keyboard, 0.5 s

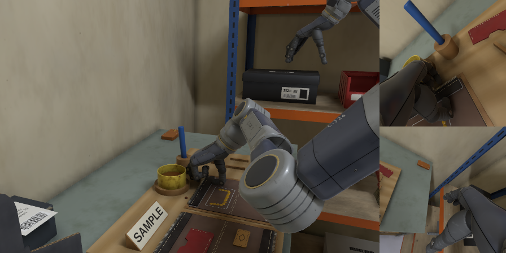R 380 79 1001, 0 100 0, -76 0 65, 96, tips 15 -12 123, 21 106 124, 4 106 125, -13 107 122, -28 104 102. L 43 392 736, 0 100 0, 94 0 -34, 20, tips 17 -22 107, 17 -70 108, 6 -44 65, -10 -42 57, -22 -41 52. Base. Camera 1229, 0 29 96, 100 0 0

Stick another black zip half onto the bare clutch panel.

L> d10 r19 w4 x1 thumb 0 0 -1 middle 0 -1 5 ring 0 1 6 little 1 1 4
